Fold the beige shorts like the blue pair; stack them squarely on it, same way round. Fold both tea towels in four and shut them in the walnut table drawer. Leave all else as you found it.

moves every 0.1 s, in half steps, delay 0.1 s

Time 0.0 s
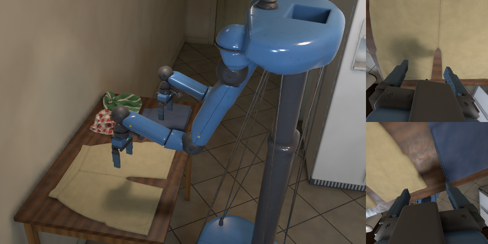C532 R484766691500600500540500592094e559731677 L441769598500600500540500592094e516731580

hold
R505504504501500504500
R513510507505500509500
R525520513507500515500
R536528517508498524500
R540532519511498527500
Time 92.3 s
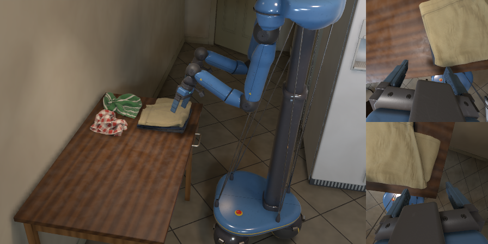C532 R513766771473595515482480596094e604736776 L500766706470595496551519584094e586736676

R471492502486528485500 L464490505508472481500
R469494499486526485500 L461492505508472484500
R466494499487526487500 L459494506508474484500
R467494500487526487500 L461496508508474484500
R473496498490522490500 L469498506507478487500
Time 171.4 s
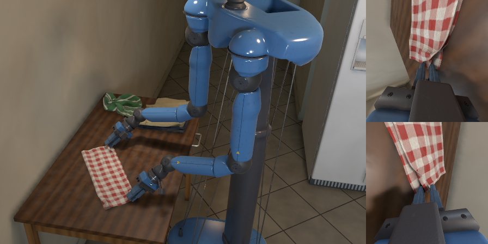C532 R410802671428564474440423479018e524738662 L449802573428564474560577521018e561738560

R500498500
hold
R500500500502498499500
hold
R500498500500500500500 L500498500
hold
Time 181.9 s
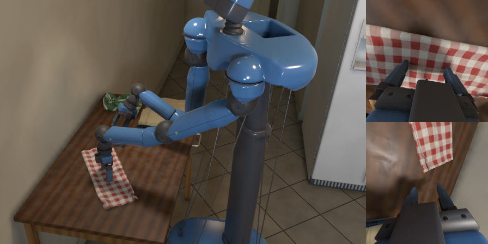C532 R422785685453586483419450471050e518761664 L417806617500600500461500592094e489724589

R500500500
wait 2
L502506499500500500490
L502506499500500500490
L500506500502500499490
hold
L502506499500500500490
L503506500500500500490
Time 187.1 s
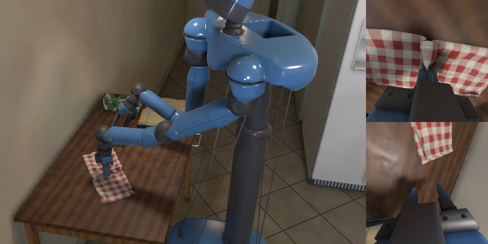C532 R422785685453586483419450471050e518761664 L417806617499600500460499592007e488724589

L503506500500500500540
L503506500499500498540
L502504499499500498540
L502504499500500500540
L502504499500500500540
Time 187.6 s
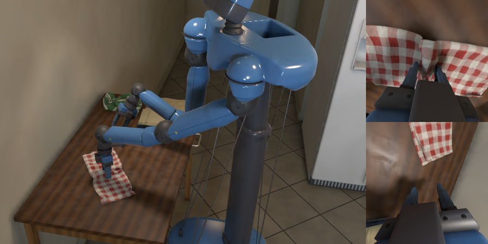C532 R422785685453586483419450471050e518761664 L417806617500600500460500592046e488724589

L502504499500500500540
L502504499500500500540
L502504499500500500534
hold
hold
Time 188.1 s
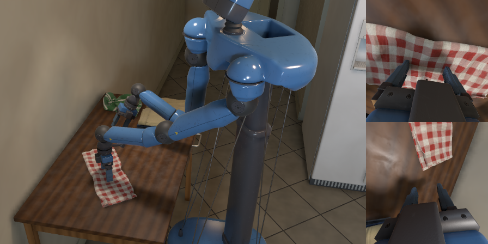C532 R422785685453586483419450471050e518761664 L417806617499600500460500592094e489724589

L502506499
hold
hold
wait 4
L502488499502500499500
L503478498
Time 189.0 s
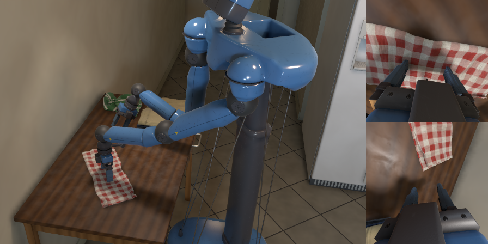C532 R422785685453586483419450471050e518761664 L417806617499600500460500592094e489724589

L500482497
L502494499
hold
L500500500499500498500
hold
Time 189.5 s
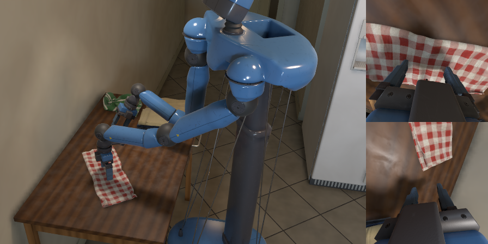C532 R422785685453586483419450471050e518761664 L418803617500600501460499592094e490727588

L500498500
hold
hold
L500500500500502500460
L500500500500500500460
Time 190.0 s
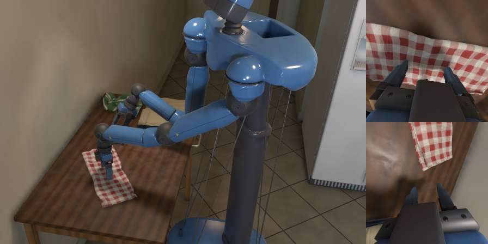C532 R422785685453586483419450471050e518761664 L418803617501600500460500592094e490726588

L500500500500500500460
hold
L500498500500500500464
hold
hold
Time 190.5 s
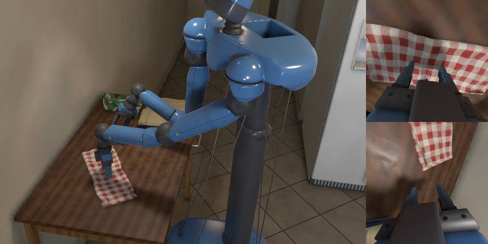C532 R422785685453586483419450471050e518761664 L418803617501600500461500592057e490726588

hold
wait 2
L501510502501500502500
L500520503
L501514502
hold
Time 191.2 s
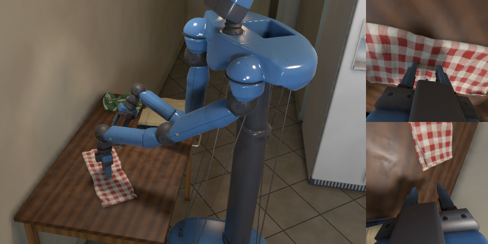C532 R422785685453586483419450471050e518761664 L418805617500600500461500592050e489725588

hold
hold
L500500500
L500504500
hold
L500502500
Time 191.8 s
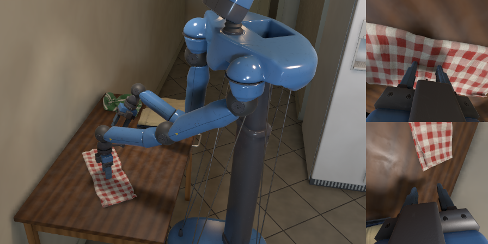C532 R422785685453586483419450471050e518761664 L418806617500600501461499592050e489725589

L500504500
hold
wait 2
L500504500
hold
L500506500
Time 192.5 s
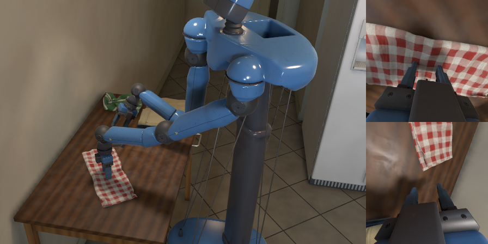C532 R422785685453586483419450471050e518761664 L418806617500600500461500592050e489724589

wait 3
L500504500500500500490
L500506500500500500490
L500506500500500500490
hold
L500504500
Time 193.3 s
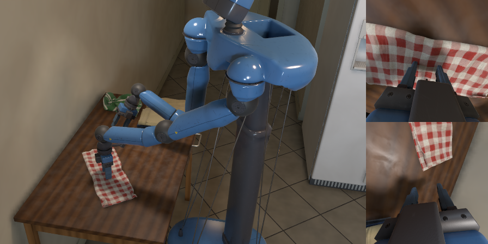C532 R422785685453586483419450471050e518761664 L418806617500600500461500592050e488724589

L502504499500500500490
L502504499500500500490
L502506499500500500497
hold
hold
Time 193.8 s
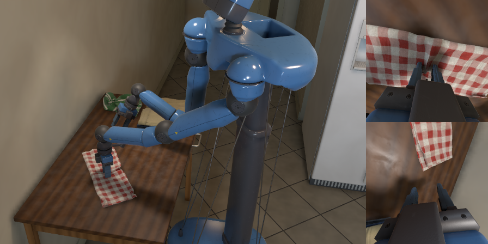C532 R422785685453586483419450471050e518761664 L417806617500600500461500592028e489724589

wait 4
L502504499500500500490
L502504499500500500490
L502506499500500500490
L502506499502500499490
L502506499502500499491
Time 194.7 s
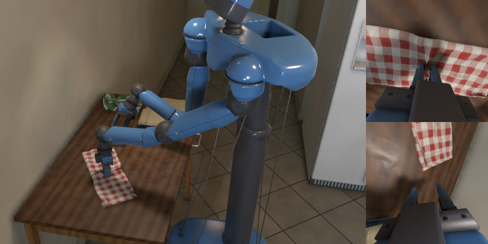C532 R422785685453586483419450471050e518761664 L417806617500600500461500592018e489724589

L502506499500500500491
L502506499500500500495
hold
hold
hold
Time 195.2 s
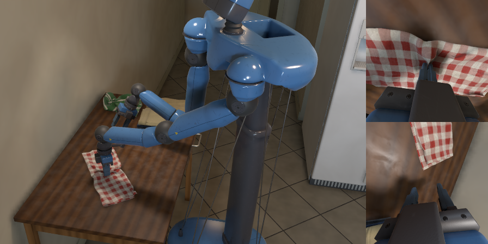C532 R422785685453586483419450471050e518761664 L417806617499600501461499592003e489724589

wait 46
L502498499
L503494498
L502484499
L503476500499500498500
L503470500
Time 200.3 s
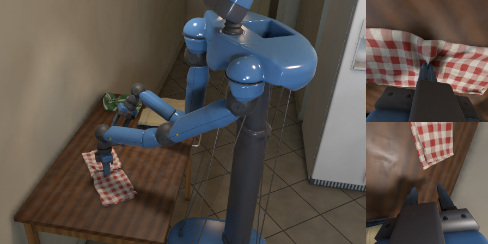C532 R422785685453587483419450471050e518761664 L418803617500600501461499592003e490726588

L502470499
L500472500
L500474500
L500472500
L502472499497498500500
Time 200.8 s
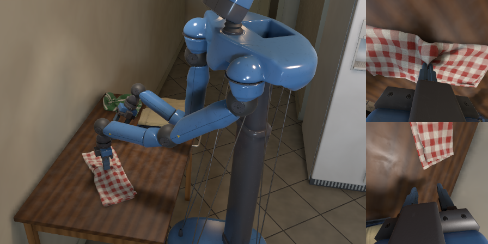C532 R422785685453586483419450471050e518761664 L418796617500600500461500592003e491728588

L502478499
L500484500500500500500
L500492500
hold
hold
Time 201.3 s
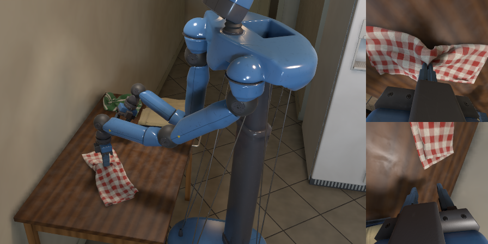C532 R422785685453586483419450471050e518761664 L418791617500600500460500592003e492728588

hold
L500506500
L500514500
L500520500
L500526500
L498530501
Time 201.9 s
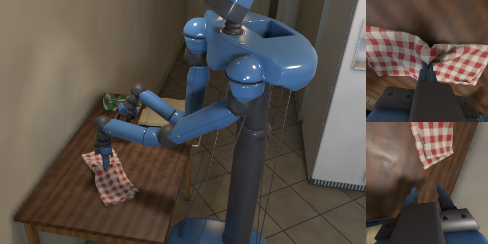C532 R422785685453586483419450471050e518761664 L418794617501600500460501592003e491728588

L500530500
L500530500
L500530500501502502500
L500524500
L500516500
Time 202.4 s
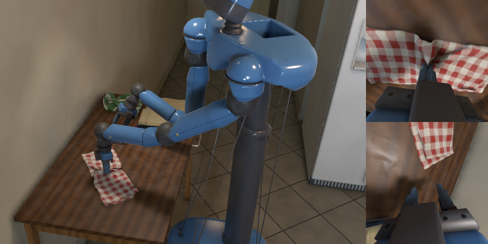C532 R422785685453586483419450471050e518761664 L418803617500600500461500592003e490726588

L498506501
hold
hold
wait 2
L502502499
L502504499
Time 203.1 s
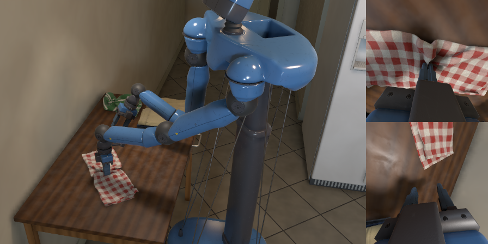C532 R422785685453586483419450471050e518761664 L418805617500600500461500592003e489725589

hold
hold
L500500500
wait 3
L500502500
L500504500
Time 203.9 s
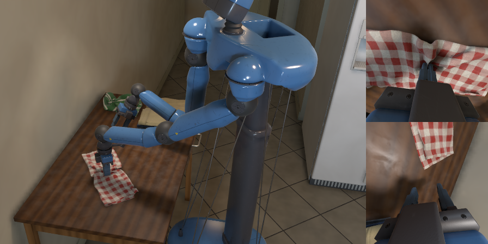C532 R422785685453586483419450471050e518761664 L418805617500600500461500592003e489725589

hold
L500502500
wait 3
L502504499500500500540
L502504499500500500540
L500504500500500500540
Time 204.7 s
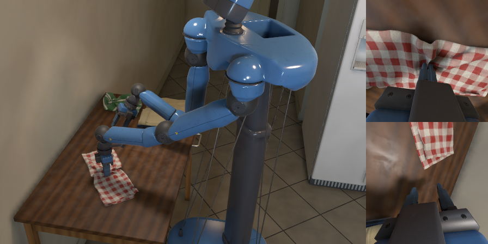C532 R422785685453586483419450471050e518761664 L418806617500600500461500592003e489724589

L500504500499500498540
L502504499499500498540
L500504500500500500540
L501504502500500500540
L503504500500500500540
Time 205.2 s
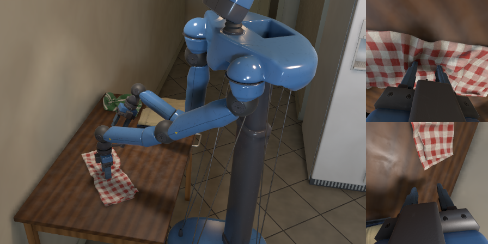C532 R422785685453586483419450471050e518761664 L417806617500600500461500592055e488724589

L501502502500500500532
hold
L502504499
hold
hold
hold
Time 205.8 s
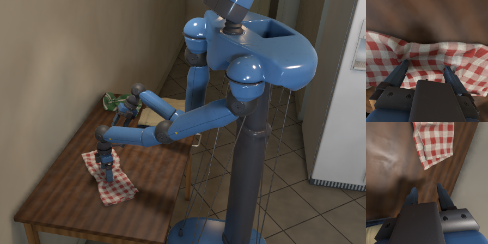C532 R422785685453586483419450471050e518761664 L417806617500600500461500592094e489724589

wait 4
L502488499
L502470499
L500452500500498500500
R500498500502500499500 L502444499
R500500497504500495500 L504454495498500501500
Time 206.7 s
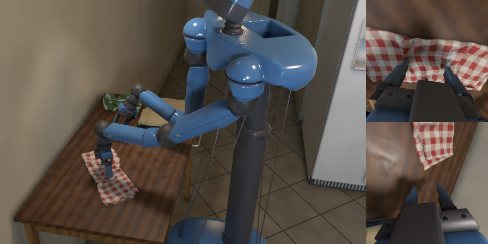C532 R422785685453587483418450471050e518761664 L418798617500600500460500592094e491727588

R499502493504500489500 L507468489498502504500
R496502482505500484500 L511476481498504504500
R495502474506500482500 L518480471498502504500
R489502463508500484500 L526482462498502504500
R486502453506500482500 L534482456498504504500
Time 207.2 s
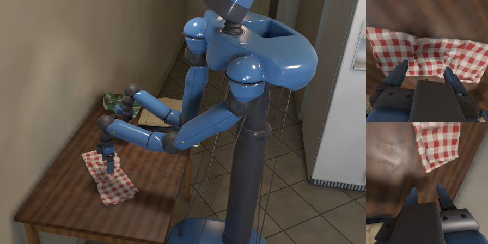C532 R421785680464593487413462469050e513761665 L421790612496600499462500593094e497735585

R483502445506500482500 L539486447498504504500
R479502438506500482500 L543490438498502504500
R476502430506500482500 L548492432498502504500
R475502426506500482500 L552494429497502502500
R478502436505500486500 L545496440497502502500
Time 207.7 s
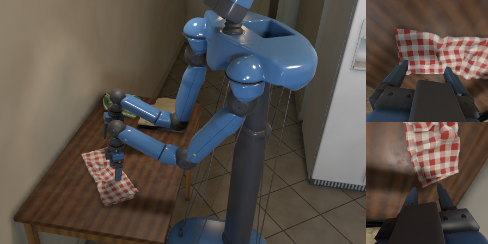C532 R415786663481598494408480467050e501759664 L433786595492600498465499594094e510747576

R483500452504500492500 L533498454497502502500
R493500475502500496500 L517500476
L506500495
hold
L500500503500500500500
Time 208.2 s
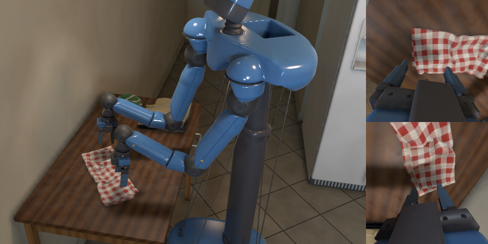C532 R412786655487599496407487467050e494757661 L439786587490599496466500594094e518752571

hold
hold
R491504502500500497500 L504506499502500499460
R482510504501500494500 L510512500502500496460
R475518504502500493500 L516520501502500493460
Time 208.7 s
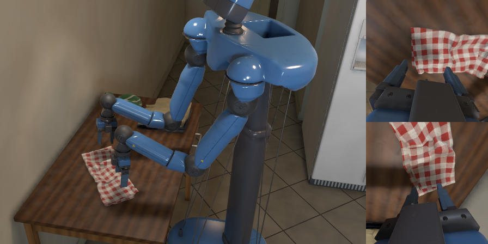C532 R411787655488599496407488467050e493757661 L440787587491600497466500594094e519752571

R472524504503500490500 L518526501504500492500
R474528502503500490500 L517530499504500492460
R481530502503500490500 L514532499502500493460
R491530502503500490500 L510532500502500493460
R497530502502500493500 L506532501504500495467
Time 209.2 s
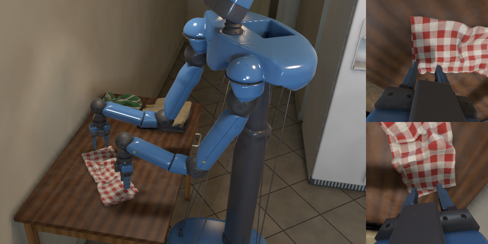C532 R404795656498600499406497466050e484754661 L444795587498600499466500594038e521753570

R498534501 L503536500
R500536500 L503536500
R502530499 L500528500
R500522500 L500520500
R500510500 L500512500
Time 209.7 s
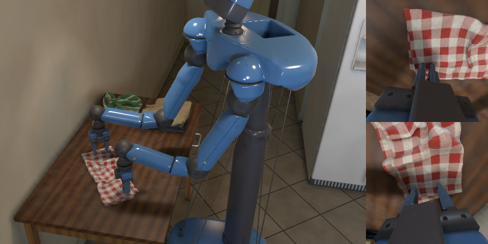C532 R404804656500600499406500466050e483753661 L444804587500600501466499594013e522754569

hold
hold
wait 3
R500502500
L501502502
hold
